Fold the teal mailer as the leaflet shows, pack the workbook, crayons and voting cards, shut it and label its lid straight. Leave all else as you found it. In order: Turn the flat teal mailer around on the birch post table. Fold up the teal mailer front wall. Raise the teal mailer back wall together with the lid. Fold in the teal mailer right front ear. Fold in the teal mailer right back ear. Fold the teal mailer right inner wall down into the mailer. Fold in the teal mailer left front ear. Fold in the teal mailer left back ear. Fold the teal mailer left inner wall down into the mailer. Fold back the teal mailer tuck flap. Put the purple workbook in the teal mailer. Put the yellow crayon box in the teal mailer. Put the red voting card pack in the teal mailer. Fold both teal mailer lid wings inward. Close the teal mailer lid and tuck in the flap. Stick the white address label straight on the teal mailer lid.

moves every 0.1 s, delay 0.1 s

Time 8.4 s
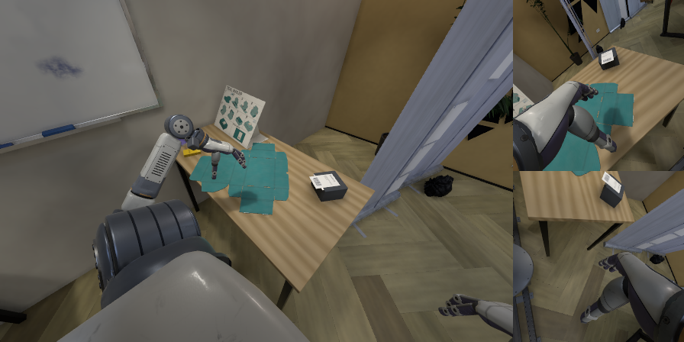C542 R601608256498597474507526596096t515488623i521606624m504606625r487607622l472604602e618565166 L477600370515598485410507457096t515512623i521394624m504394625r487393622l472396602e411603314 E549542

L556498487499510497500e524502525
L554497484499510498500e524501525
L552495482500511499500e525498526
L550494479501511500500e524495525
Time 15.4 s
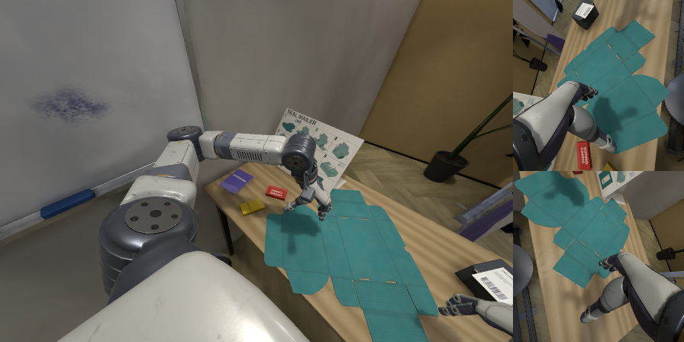C542 R601608256498597474507526596096t515488623i521606624m504606625r487607622l472604602e618566166 L537608330474597502404474507096t515512623i521394624m504394625r487393622l472396602e449565360 E549542

hold
E495501
E475505
E444511
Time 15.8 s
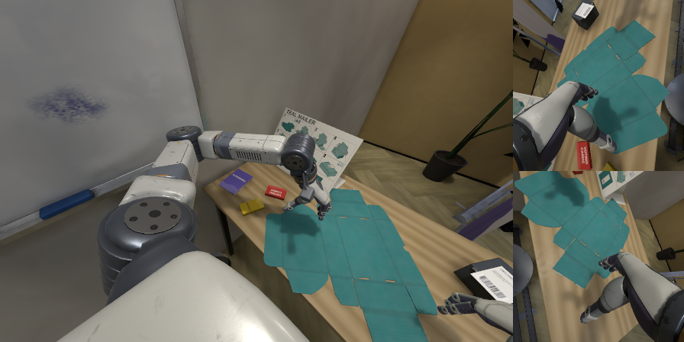C542 R600608258499597474505526596096t515488623i521606624m504606625r487607622l472604602e619565167 L536608330474597502404474506096t515512623i521394624m504394625r487393622l472396602e448565360 E548542

E410518
E385523
E373525
E377524
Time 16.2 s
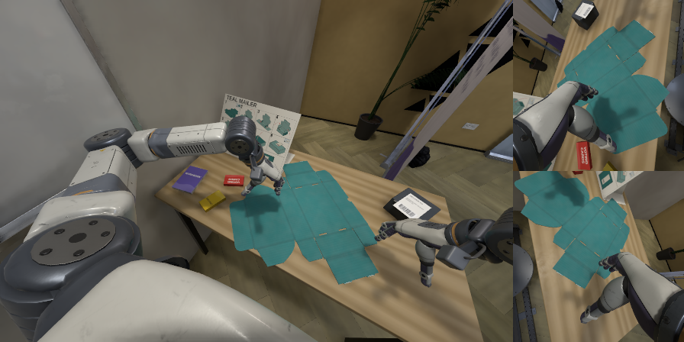C546 R584606295508597475469526591096t515488623i521606624m504606625r487607622l472604602e635564218 L496606338476597492408474469096t515512623i521394624m504394625r487393622l472396602e404564333 E526547

E397521
E430514
hold
hold
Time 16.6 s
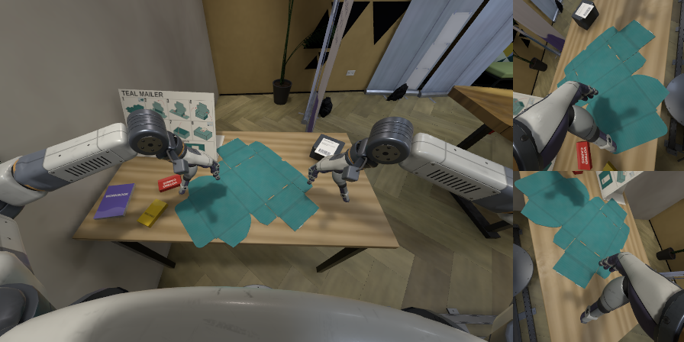C551 R550605327518597481433526570096t515488623i521606624m504606625r487607622l472604602e629563279 L452605329481597482430474433096t515512623i521394624m504394625r487393622l472396602e371563285 E501552

hold
hold
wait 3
Lt507496501i500497499m500499500
Lt537474501i501491496m500491499r500496499
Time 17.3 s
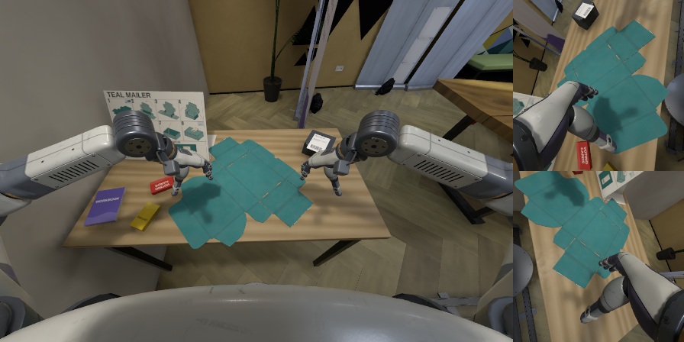C552 R548605328518597482432526568096t515488623i521606624m504606625r487607622l472604602e628563281 L451605328482597482431474432096t517511623i521394624m504394625r487393622l472396602e370563282 E500552

Lt558443487i503475486m500478495r499487495l497496497
Lt550418467i505470479m500461483r497472485l494491493
Lt510413453i505473478m500465479r496470480l490484486
Lt485439464i503484485r496479484l491484485
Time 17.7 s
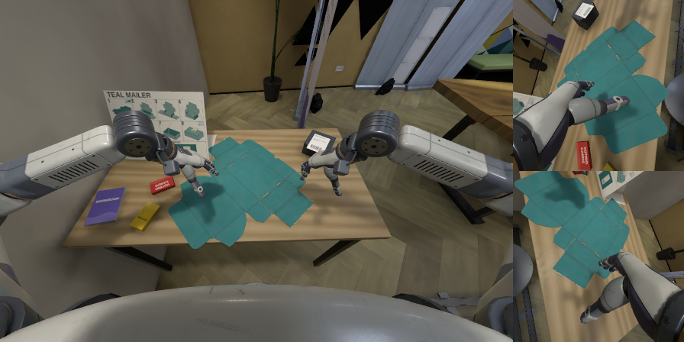C552 R548605328518597482432526569096t515488623i521606624m504606625r487607622l472604602e628563281 L451605328482597482431474432065t580444603i525369609m504361615r486372612l468392600e370563282 E500552

Lm501491491r498490490l494489489
Lr499495495l497495494
Lt492496499l498497496
Rt507504501i500503499m500501500 Li500499498l499497497
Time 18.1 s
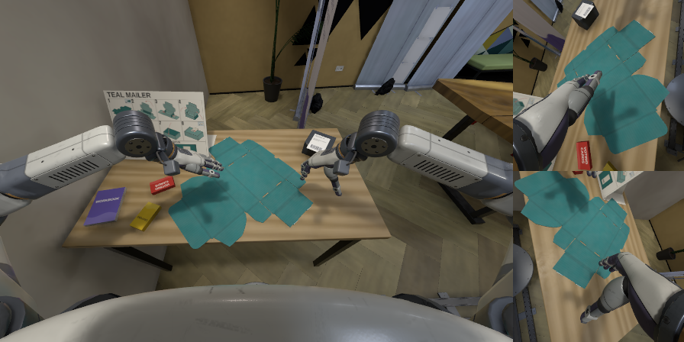C552 R548605328518597482432526569096t515488623i521606624m504606625r487607622l472604602e628563281 L451605328482597482431474432032t560399576i527357598m505346602r483356598l461379588e370563282 E500552

Rt537527501i501509496m500509499r500504499 Lt496498500
Rt558557487i503525486m500522495r499513495l497504497 Lt499499499
Rt550582467i505530479m500538483r496528485l494509493 Li500500499
Rt510587453i505527478m500535479r496531480l490516486 Li500500499l500501501
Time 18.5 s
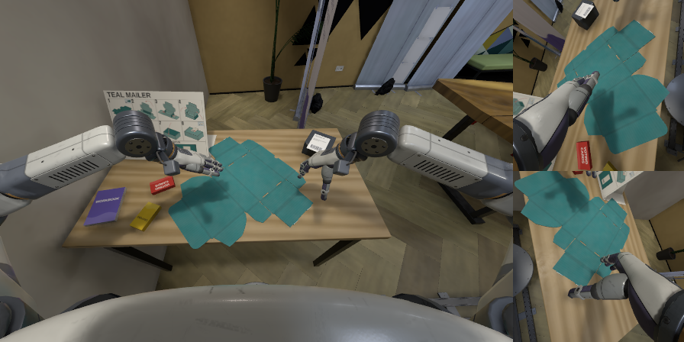C552 R548605328518597482432526569073t575540611i524627613m504630620r486622616l470607601e628563281 L451605328482597482431474432029t555396575i527359600m505346602r483355597l460376584e370563282 E500552

Rt485561464i503516485l491516485 Ll500501501
Rm501509491r498511489l494511489 Li500499499
Rt487510495l497505494 Li500496495
Rt492504499l498503496
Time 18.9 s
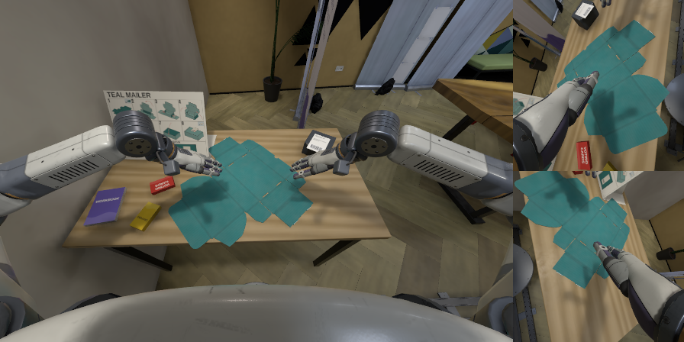C552 R548605328518597482432526569032t560601576i527643598m505653602r483644598l461621587e628563281 L451605328482597482431474432028t555396575i526360602m505346602r482355597l460377585e370563282 E500552

R500506506500499500500i500501498l499503497 L498507496
R499515515500498500500 L495518489500501500500
R498525525500497500500t499501499 L491530482500503500500
R498533532500496500500i500500499l500499500 L488539478500504500500
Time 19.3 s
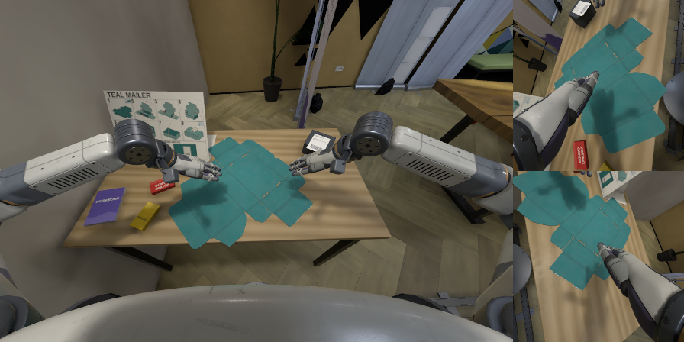C552 R548609332519597482431526567029t555603576i527642600m505653602r482645597l460624585e627564282 L449610325481597482430474433029t555396575i526360601m505346602r482355597l460377585e369563280 E500552

R496537536500496500500t500501499i500500499l500499501 L486544475500503500500
R494536538501495500500 L486544474500503500500
R488533539501495500500i500501499 L488539477500503500500
R481528539501495500500i500504495 L491530482500503500500
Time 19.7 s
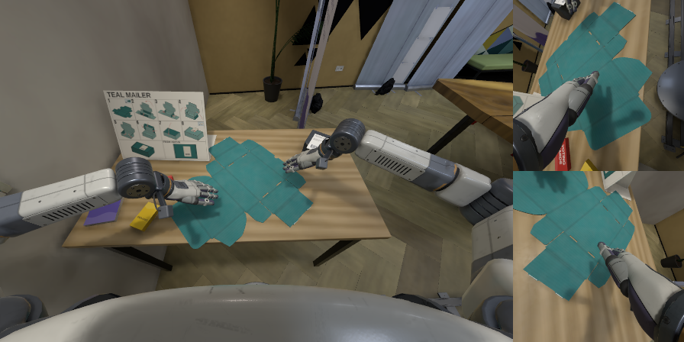C552 R546625348520596483426526562027t556604575i526639602m505653602r482645597l460623585e620571289 L443629315480597483427474437029t555396575i526360601m505346602r483355597l460377585e364565269 E500552

R472521538501495500500t501500500 L495518489
R465514536501495500500 L498507496
R461508534501495500500t501500500e458504531
R458505532501495500500t499500500e455501530
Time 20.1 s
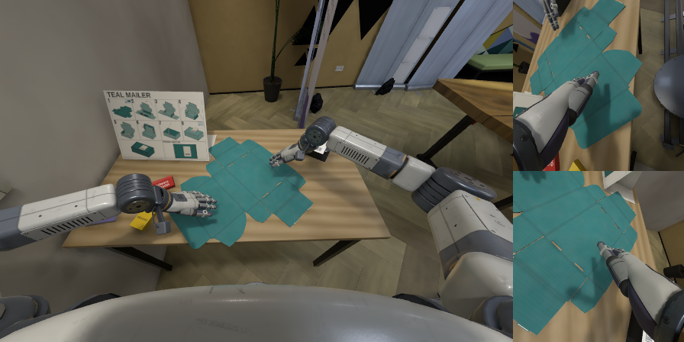C552 R534633364521596484422526557028t557603574i526640601m505653602r482645597l460623585e605578301 L442635311480597484426474438029t555396575i526360601m505346602r483355597l460377585e363565264 E500552

R457503531501495500500i501503496e453499527
R457503531501495500500t499500500
R463502527501496500500
R471502520500497500500
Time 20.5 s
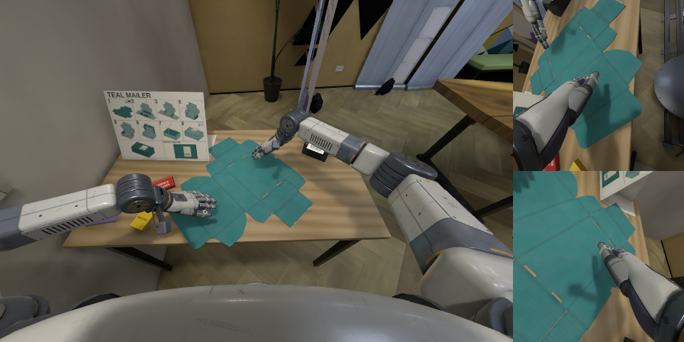C552 R516635377522596486418526551028t556604574i527640601m505653602r482645597l460623585e585578314 L442635311480597484426474438029t555396575i526360601m505346602r483355597l460377585e363565264 E500552

R483501512500498501500i500503496
R494500505501499501500
R500500501
hold
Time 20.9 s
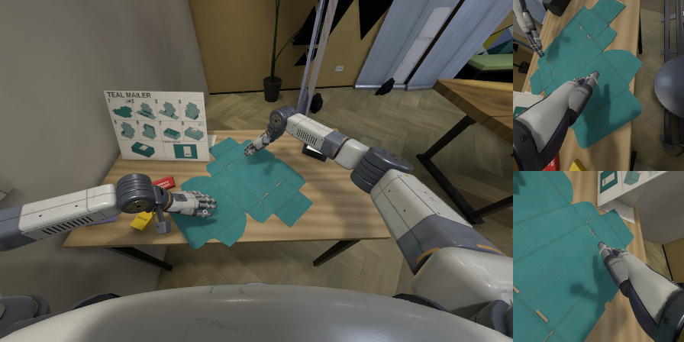C552 R509635382522597487417526549028t555604574i526640601m505653602r482645597l460623585e574577317 L442635311480597484426474438029t555396575i526360601m505346602r483355597l460377585e363565264 E500552

hold
R499508500 L498508500
R498519500 L497520500
R498525500 L497525500
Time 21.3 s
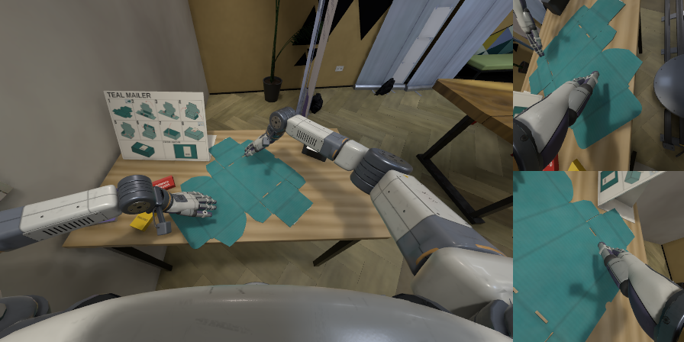C552 R509639382522597487417526549028t555604574i526640601m505653602r482645597l460623585e573579317 L441639311480597484426474438029t555396575i526360601m505346602r483355597l460377585e363567264 E500552

R499523500 L498522500
R501517499 L499517499
R503513498 L498513498
R504510498m500499502 L497511498
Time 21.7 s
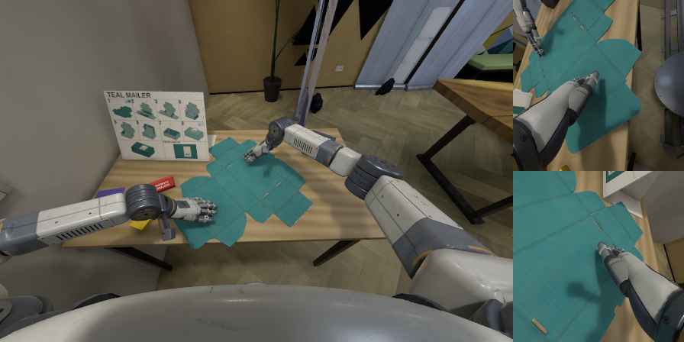C552 R509646382522597487416525549029t555604574i526640601m505654601r482645597l460623585e571582316 L441646311480597484426474438029t555396575i526360601m505346601r483355597l460377585e364569264 E500552

R504512498m499499502 L497512497m500502502
R503512499m499498503 L497511498i501497496
Rm499496505 Li501497496
Ri501502496 Li502498496m500506507
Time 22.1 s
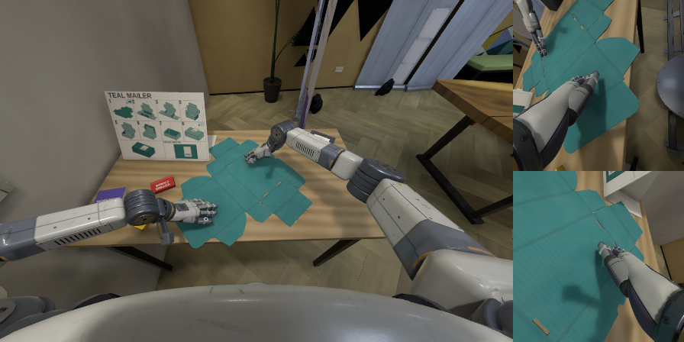C551 R510648382519598489416522549031t555604574i526642599m504657597r482645597l460623585e573584316 L440648311483598487425478437031t555396575i526358599m504343596r483355597l460377585e363569263 E500552

Rm500495507 Lm500507508
Ri501502496m500494507 Li502498496m501507509
R504507497i501502495 L502506497i502498496m501508510
R508507493m499494507 L506506493i502498495
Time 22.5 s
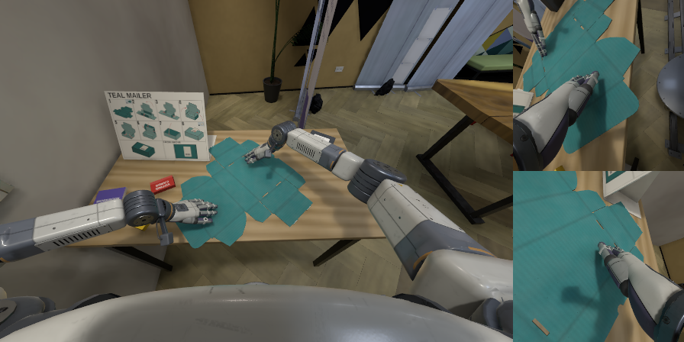C551 R510648381519598490416521550032t555604574i527643598m504658596r482645597l460623585e574584315 L440648311483598487425479437032t555396575i526357598m503343597r482355597l460377585e363569262 E500552

R515507486i500501496m500492509 L513506486
R522506479i500500499m501492510e525499493 L519506479
R528506475i499498503m502491511r500499501 L523506475i499500501m505509511
R531506475i500499503m502489513 L522505476i499500502
